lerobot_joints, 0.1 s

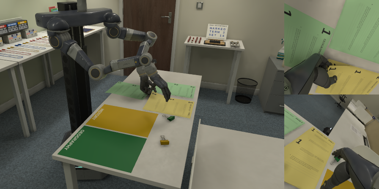R joints -21 60 -15 47 8 -78 11, 626 79 868, -13 -5 -99, 92 37 -14, 96, tips 15 -12 123, 21 106 124, 4 106 125, -12 107 122, -28 104 102. L joints 57 73 -119 109 34 -55 -112, 496 205 794, 91 -11 -40, 39 -5 92, 11, tips 15 -29 124, 15 -65 126, 6 -44 74, -10 -40 66, -22 -40 59. Torso joints 533. Base. Camera 1348 -913 1490, -58 68 -45, 75 66 3
{"right_j1.pos": -21.1, "right_j2.pos": 60.1, "right_j3.pos": -15.1, "right_j4.pos": 47.4, "right_j5.pos": 8.4, "right_j6.pos": -77.5, "right_j7.pos": 10.7, "right_grip.pos": 100, "right_thumb_x.pos": 15.2, "right_thumb_y.pos": -12.3, "right_thumb_z.pos": 123.0, "right_index_x.pos": 20.8, "right_index_y.pos": 105.7, "right_index_z.pos": 124.2, "right_middle_x.pos": 3.6, "right_middle_y.pos": 106.1, "right_middle_z.pos": 125.2, "right_ring_x.pos": -12.2, "right_ring_y.pos": 106.9, "right_ring_z.pos": 121.9, "right_little_x.pos": -28.4, "right_little_y.pos": 104.3, "right_little_z.pos": 102.3, "left_j1.pos": 57.0, "left_j2.pos": 73.3, "left_j3.pos": -118.6, "left_j4.pos": 108.6, "left_j5.pos": 34.1, "left_j6.pos": -55.0, "left_j7.pos": -112.5, "left_grip.pos": 11, "left_thumb_x.pos": 15.0, "left_thumb_y.pos": -28.8, "left_thumb_z.pos": 124.3, "left_index_x.pos": 14.8, "left_index_y.pos": -65.5, "left_index_z.pos": 125.7, "left_middle_x.pos": 6.5, "left_middle_y.pos": -44.0, "left_middle_z.pos": 74.5, "left_ring_x.pos": -9.9, "left_ring_y.pos": -40.1, "left_ring_z.pos": 66.3, "left_little_x.pos": -21.8, "left_little_y.pos": -39.6, "left_little_z.pos": 59.0, "t1.pos": 533.4, "forward.pos": 0.0, "left.pos": 0.0, "turn_left.pos": 0.0}

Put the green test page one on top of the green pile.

{"right_j1.pos": -21.1, "right_j2.pos": 60.1, "right_j3.pos": -15.1, "right_j4.pos": 47.5, "right_j5.pos": 8.4, "right_j6.pos": -77.5, "right_j7.pos": 10.7, "right_grip.pos": 100, "right_thumb_x.pos": 15.1, "right_thumb_y.pos": -12.4, "right_thumb_z.pos": 123.1, "right_index_x.pos": 20.9, "right_index_y.pos": 105.5, "right_index_z.pos": 124.5, "right_middle_x.pos": 3.6, "right_middle_y.pos": 105.9, "right_middle_z.pos": 125.3, "right_ring_x.pos": -12.2, "right_ring_y.pos": 106.9, "right_ring_z.pos": 121.9, "right_little_x.pos": -28.3, "right_little_y.pos": 104.3, "right_little_z.pos": 102.4, "left_j1.pos": 57.7, "left_j2.pos": 75.6, "left_j3.pos": -118.7, "left_j4.pos": 111.1, "left_j5.pos": 38.6, "left_j6.pos": -56.9, "left_j7.pos": -113.4, "left_grip.pos": 11, "left_thumb_x.pos": 14.9, "left_thumb_y.pos": -28.4, "left_thumb_z.pos": 123.9, "left_index_x.pos": 14.8, "left_index_y.pos": -64.8, "left_index_z.pos": 125.7, "left_middle_x.pos": 6.4, "left_middle_y.pos": -43.1, "left_middle_z.pos": 74.3, "left_ring_x.pos": -10.0, "left_ring_y.pos": -40.2, "left_ring_z.pos": 65.6, "left_little_x.pos": -21.6, "left_little_y.pos": -39.6, "left_little_z.pos": 58.8, "t1.pos": 533.5, "forward.pos": 0.1, "left.pos": -0.1, "turn_left.pos": 0.0}
